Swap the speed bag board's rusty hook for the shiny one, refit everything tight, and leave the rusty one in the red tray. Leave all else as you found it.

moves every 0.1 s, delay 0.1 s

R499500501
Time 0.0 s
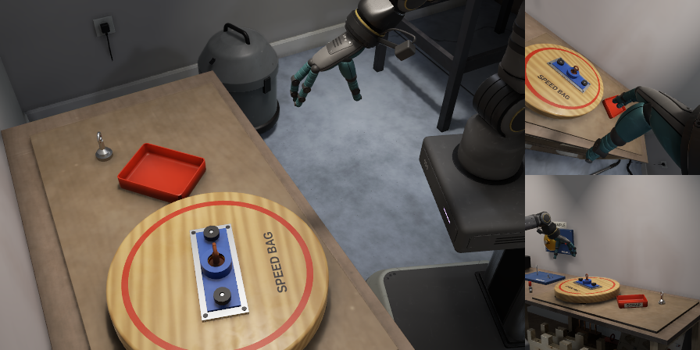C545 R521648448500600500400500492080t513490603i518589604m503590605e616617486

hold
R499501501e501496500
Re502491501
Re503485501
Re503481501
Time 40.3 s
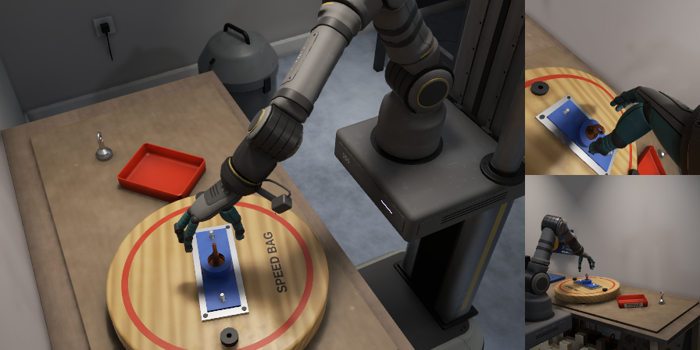C545 R474681401500600500402500479070t513498605i518580606m503580605e540607470

hold
hold
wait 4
R499501500
hold
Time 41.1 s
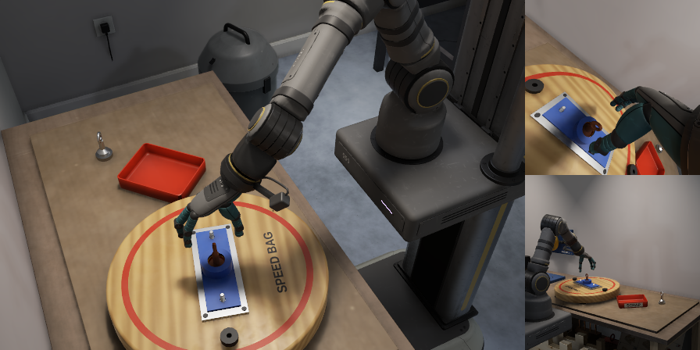C545 R473681403500600500402500481070t513498605i518580606m503580605e541606470

hold
hold
R500509501
R500520500
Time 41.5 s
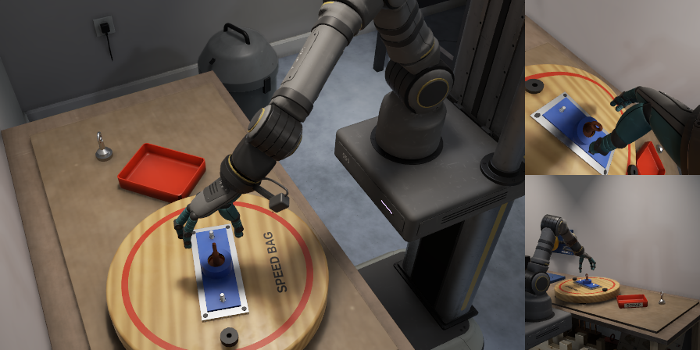C545 R473681402500600500402500481070t513498605i518580606m503580605e541607470

R500532500
R500537500
R500535500
R501528500
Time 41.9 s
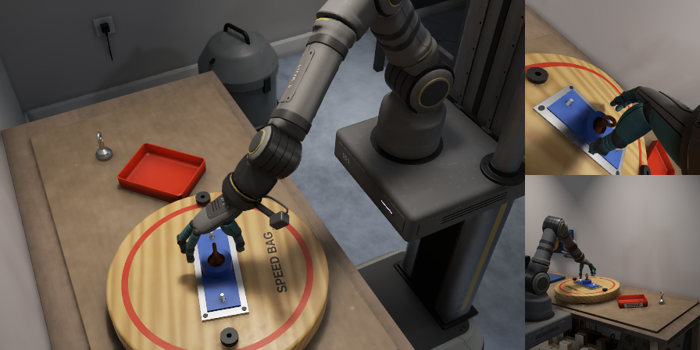C545 R473692402500600500402500481070t513498605i518580606m503580605e538609468

R501517500
hold
R499502501
R499500501
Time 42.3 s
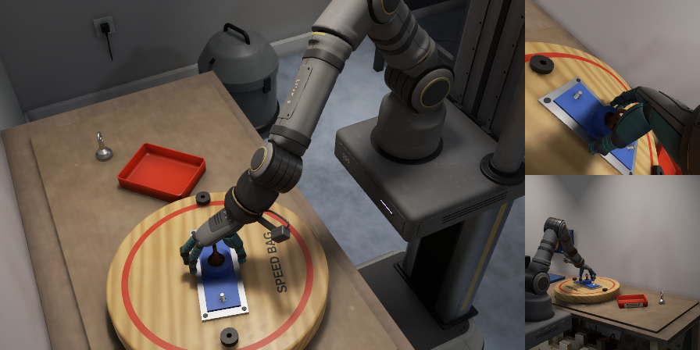C545 R474698402500600500402500481070t513498605i518580606m503580605e536610466

hold
Rt500502500i500499500m500497500
Rt500504500i500496500m500495500
Rt500504500m500495500
Rt500504500i500497500m500495500
Rt500504500i500496500m500495500
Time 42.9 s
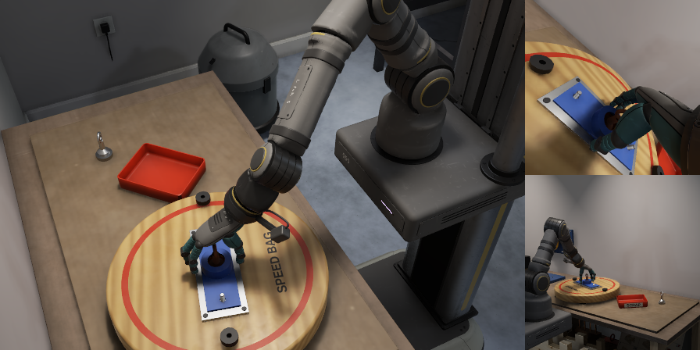C545 R473698402500600500402500481063t513501605i518577606m503576605e536610466

Rt500504500m500495500
Rt500504500i500496500m500495500
Rt500504500i500496500m500495500
Rt500504500i500496500m500495500
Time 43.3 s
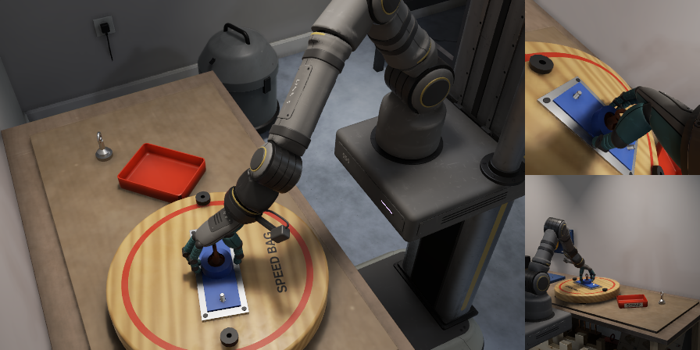C545 R473698402500600500402500481053t513506605i518573606m503570605e536610466

Rt500504500i500496500m501500500
Rt500504500i500496500m500501500
Rt500499500i500496500
Rt500502500i500499500m500498500
Rt500507499i499496499m500497499
Rt500513499i499492499m500495499
Rt500514498i500491499
R500498501t500514498i500490499m500494499
R500489501
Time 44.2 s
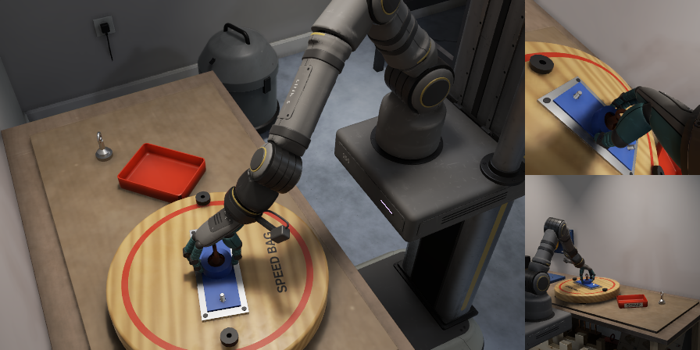C545 R473698402500600500402500481045t513511604i518568605m503568605e536611466

R499478501
R499461500500500500500
R498450499
R490449495
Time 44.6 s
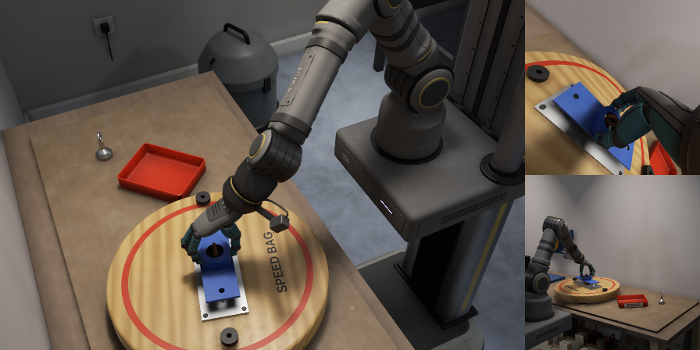C545 R473690402500600500402500481044t513511604i518567605m503568605e538609467

R479457489
R466475481
R456493476
R453509474e460538476
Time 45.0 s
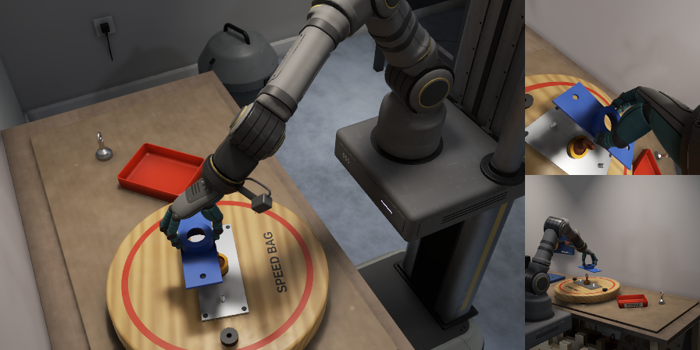C545 R465677397500600500402500481044t513511604i518567605m503568605e537609468

R456519476
R469533483
R484544491
R495545497
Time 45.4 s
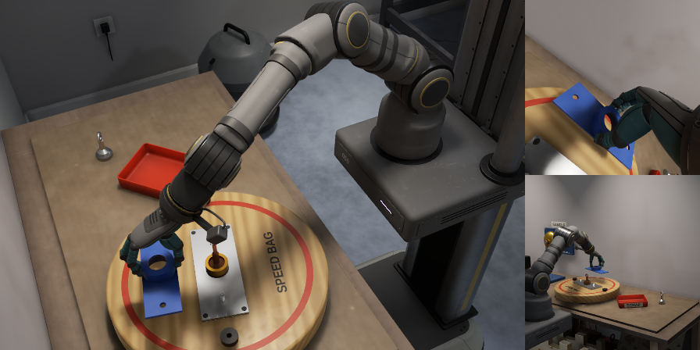C545 R451688389501600501402501481044t513511604i518567605m503568605e523625458

R500537500
R501525501
R501516501
R501507500
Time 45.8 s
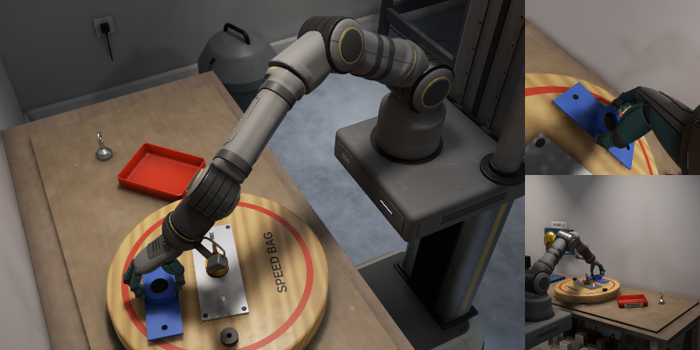C545 R451699389500600500402500481044t513511604i518567605m503568605e522627456

R500502501
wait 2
R500500501t501507500i500495500m500497500
Rt500501500i500500501m500499500
Rt500499500i500501500m500501500
Rt500499500i500502500m500502500
Rt500498500m500503500
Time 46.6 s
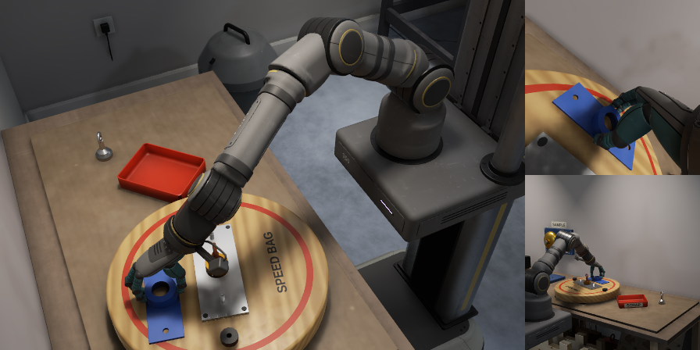C545 R451700389500600500402500481048t512508604i518569606m503569605e522628456

Rt500498500i500503500m500503500
Rt500492500i500508500m500508500
Rt500493500
Rt500495500
Rm501501500
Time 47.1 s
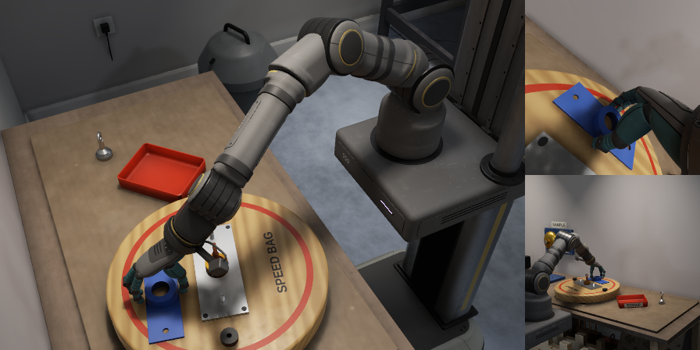C545 R451700389500600500402500481061t512503605i518576606m503576605e522628456

hold
hold
R500493501
R499482501
R501467502
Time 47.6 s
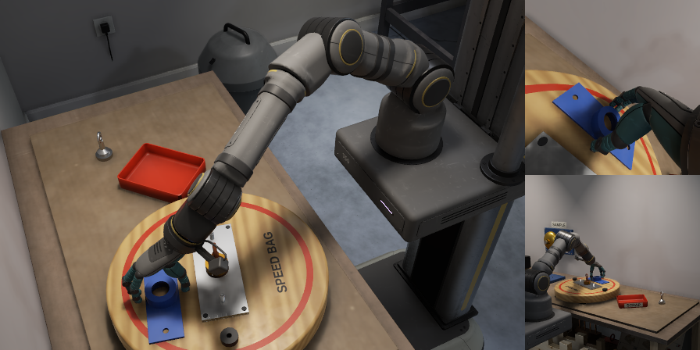C545 R451699389500600500402500481064t512501605i518577606m504577605e522628456

R504453504
R515452509
R529461519
R541476526e530461528
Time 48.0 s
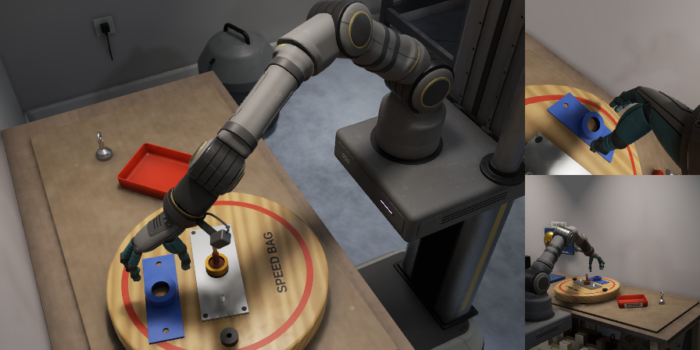C545 R454684391500600500402500481064t512501605i518577606m504577605e525622459

R547491530
R542500527
R533503521
R521503514
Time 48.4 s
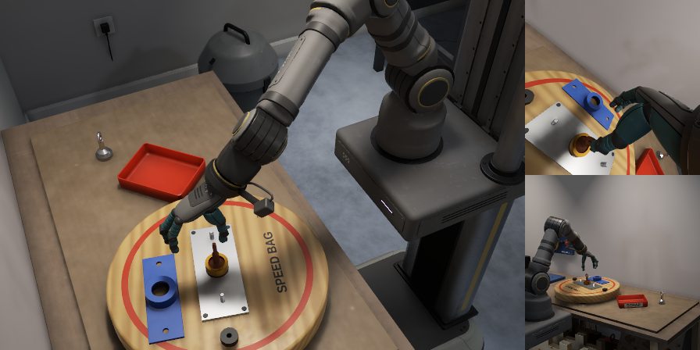C545 R469681400499600500402499481064t512501605i518577606m504577605e536609468

hold
R503501503
hold
hold
R500510500t500504500i499497500m500496500
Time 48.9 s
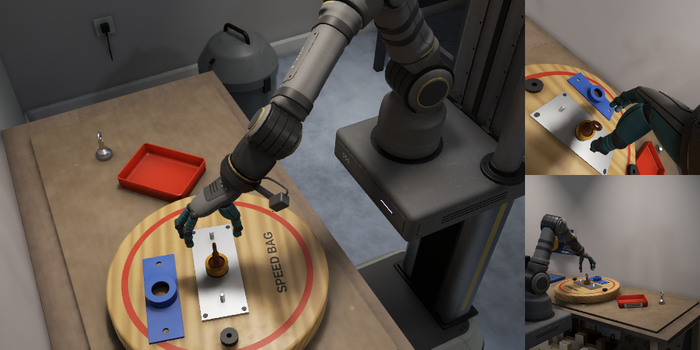C545 R473681403500600500402500481064t512501605i518577606m504577605e541606470

R500521500
R500532499
R500537499t500504500
R500535499t500501500
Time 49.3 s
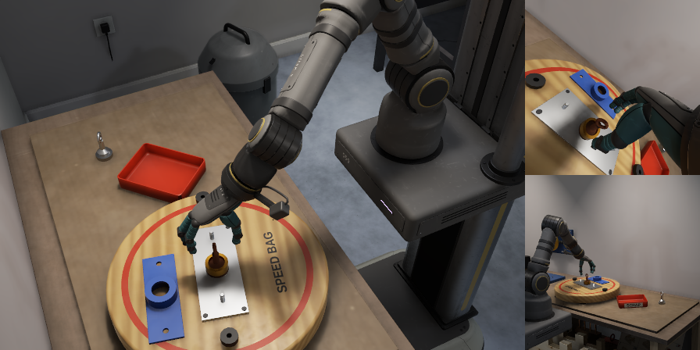C545 R473689402500600500402500481057t513504605i517575606m504574605e538608468

R500529500t500503500m500499500
R501517500t500499500i500499500m499500500
Rt500499500
hold
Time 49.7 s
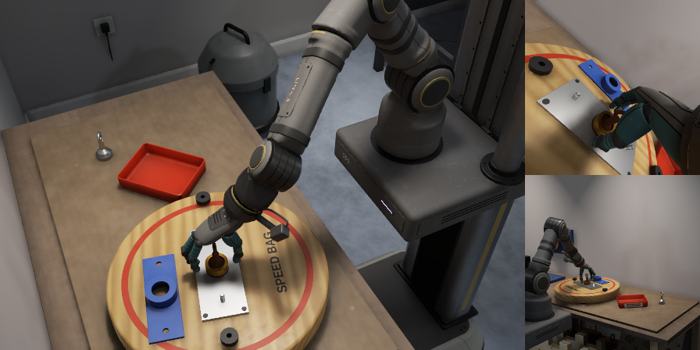C545 R473698402500600500402500481055t513506605i517574606m504573605e536610466

R499500501
Rm501500500
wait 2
Rt500505500i500497500m500495500
hold
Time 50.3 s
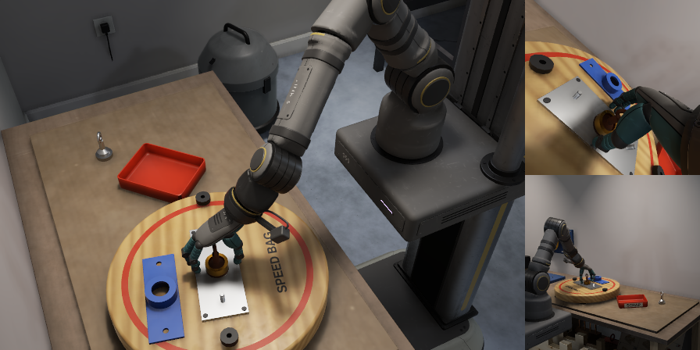C545 R473698402500600500402500481056t513505605i517574606m504573605e536610465

Ri500497500m500495500
Rt500504500i500497500m500495500
Rt500504500i500497500m500495500
Rt500504500i500496500m500495500
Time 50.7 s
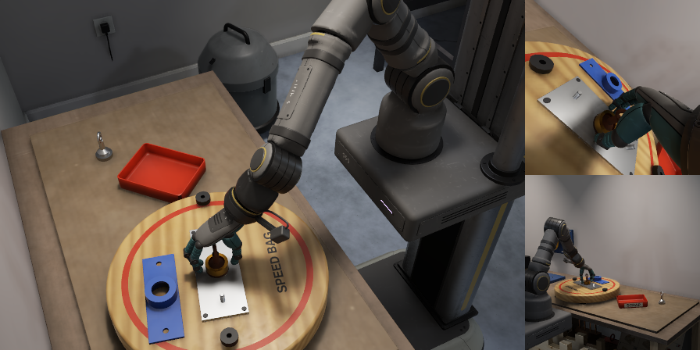C545 R473698402500600500402500481045t513511605i517570606m504567605e536610465

Rt500504500i500496500m500495500
Rt500504500i500495500m500495500
Rt500504500i500495500m500495500
Rt500499500i500494500m500500499
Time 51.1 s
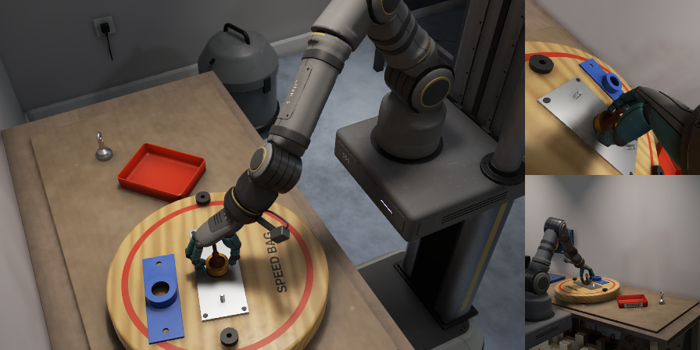C545 R473698402500600500402500481036t513514605i517564606m504562606e536610465

Ri500493500
Ri501496500
Rt500506499i500497499m500497500
Rt501511499i500495499m500496500
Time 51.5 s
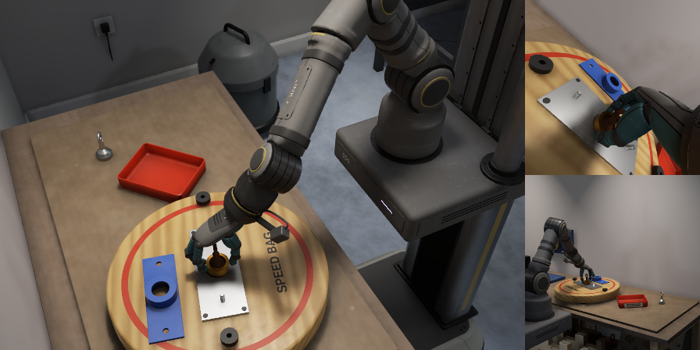C545 R473698402500600500402500481035t513513605i518560606m504562605e536610465

R500494500t501508499i500497499m500497500
R500484500i500496499
R500469501m500497499
R500455501t500507499
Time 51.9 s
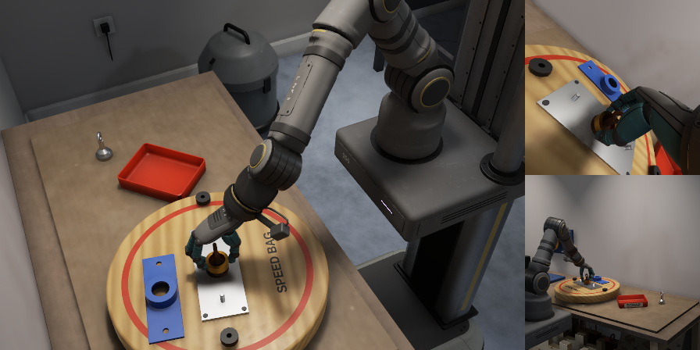C545 R473695402500600500402500481033t513515605i518560606m504561605e537610466

R493453506
R481461514t500508499i500495499
R468479524500499499500t500509499
R458496531t501510498i499494498m500496499e485505514
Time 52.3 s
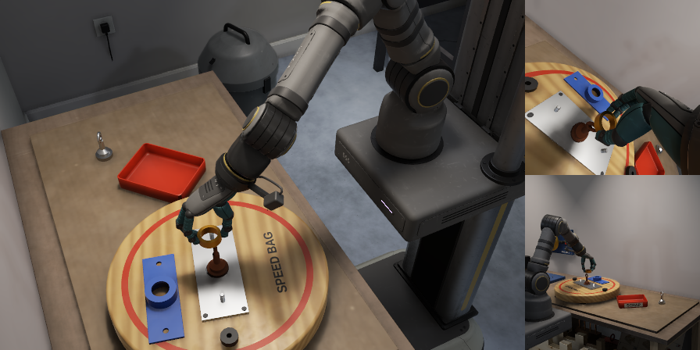C545 R470681405500600500402500481033t513515605i518560606m504561605e541607470

R453508535e479509513
R452514537e476512512
R458522533i500494499e476514509
R468534525
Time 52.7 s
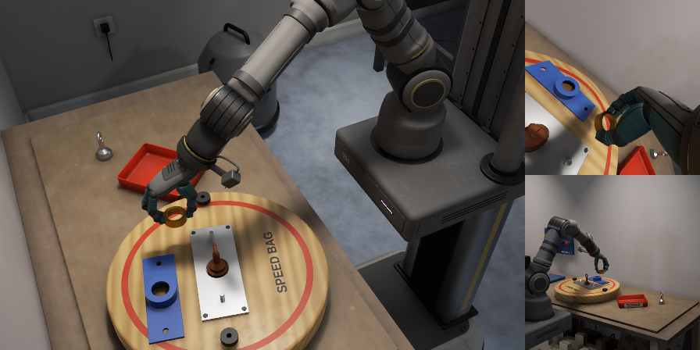C545 R454683417501600500402501480033t513515604i517560605m503561605e534609474

R480541514
R490540506
R497532501
R500523500
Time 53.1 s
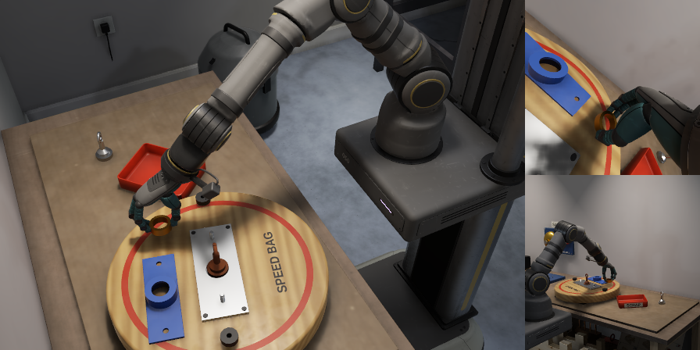C545 R447697422501600500402501480033t513515604i518560605m503561605e527615475

R500513500
R500506501
hold
hold
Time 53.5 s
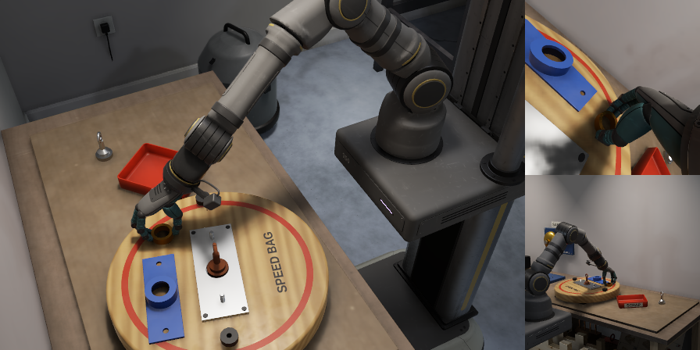C545 R447702422501600500402501480032t513515604i518560605m503560605e525616473

hold
Rt500507499i500496499m500497499
Rt500502500i500499500m500499500
Rt500499500i500501500m500501500
Rt500499500i500501500m500502500
Rt500499500i500502500m500502500
Rt500498500i500503500m500503500
Rt500495500i500507500m500507500
Rt500493500i500509500m500508500
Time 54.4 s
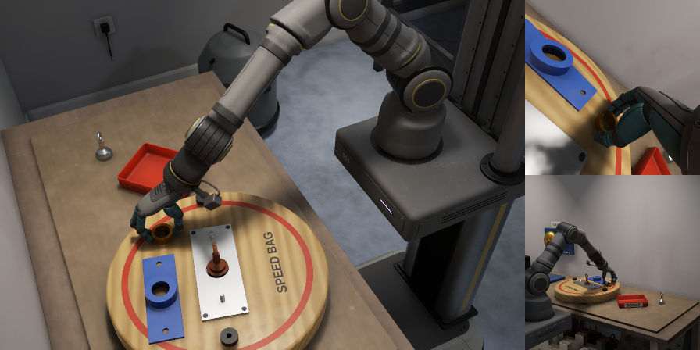C545 R447702422501600500402501480039t513512604i518563605m503564605e525616473

R500499500t500495500m500507500
Rt500498500
hold
hold
hold
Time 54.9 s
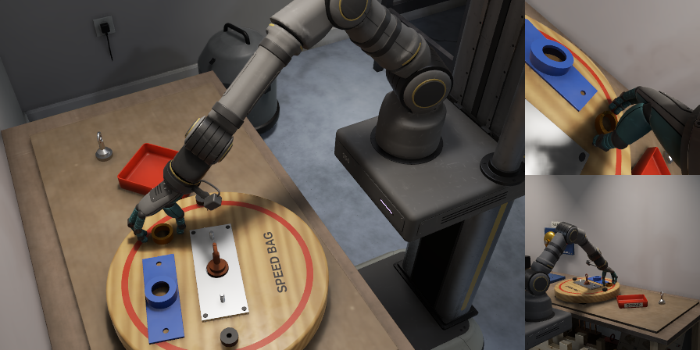C545 R447702422501600500402501480052t513507604i518571605m503572605e525616473

hold
R499497501
R499489501
R500478500
R502463499
R505453497
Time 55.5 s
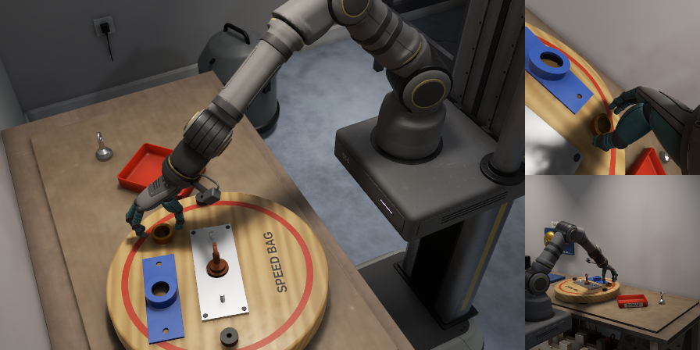C545 R447697422501600500402501480052t513507604i518571605m503572605e526615474

R515453489
R527461481
R538476472500501500500
R544490468
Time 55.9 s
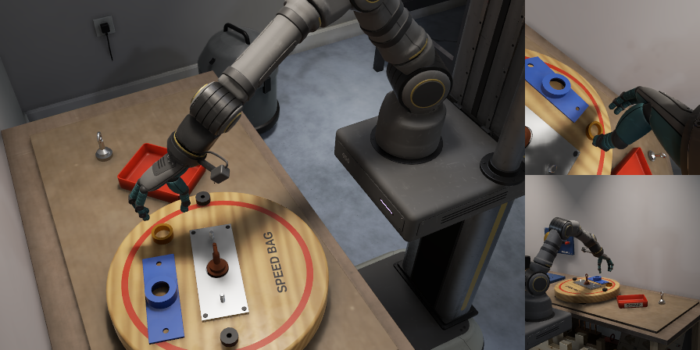C545 R453682417500600500402500480052t513507604i518571605m503572605e533610475

R545499467
R542503470500500500500e513495492
R533503476
R523502484
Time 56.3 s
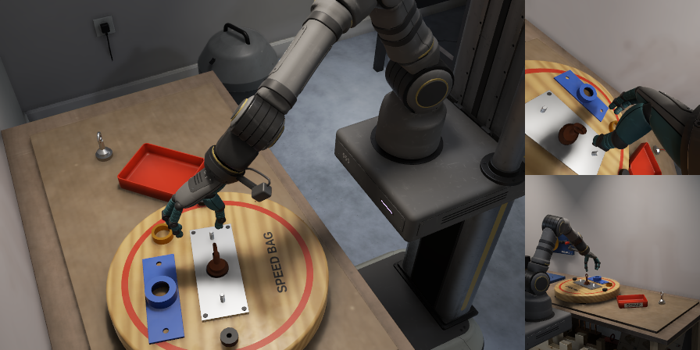C545 R469681406500600500402500481052t513507604i518571605m503572605e539607471

R512501491
hold
hold
hold
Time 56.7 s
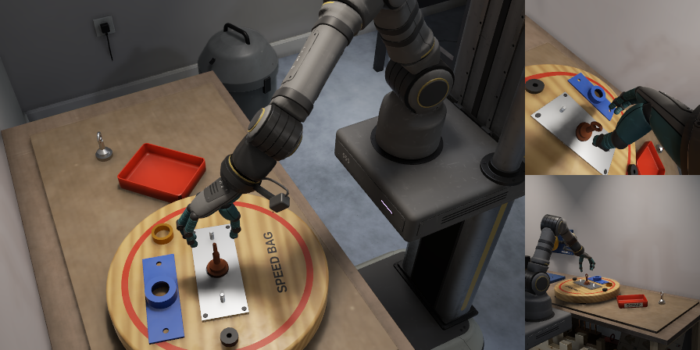C545 R473681402500600500402500481052t513507604i518571605m503572605e541607470

hold
R500507501t500506500i500494500m500494500
R500516501i500489500m500489500
R500526500t500506500i500495500
R500530499t500504500i500495500m500495500
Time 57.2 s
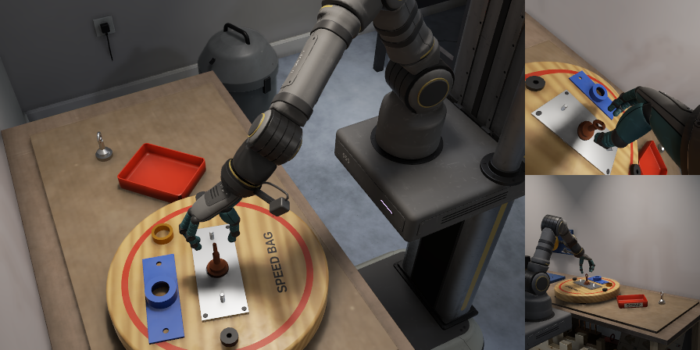C545 R473685402500600500402500481040t513512604i518564605m503564605e540607470

R500529500t500504500i500497500m500498500
R500523500t500504500
R499513500t499500500i500499500
R500506500500500501500t500504500i500497500m500498500
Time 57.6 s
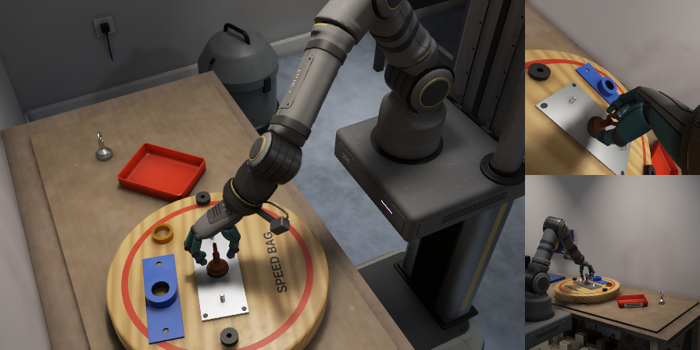C545 R473694402500600500402500481032t513516604i518561605m503561605e537609467

Rt500502500i500499500m500500501
R500500501t500503500i500498500m500499500
Rt500501500i500501500m500501500
Rt500502500i500497500m500497500
Rt500505500i500495500m500495500
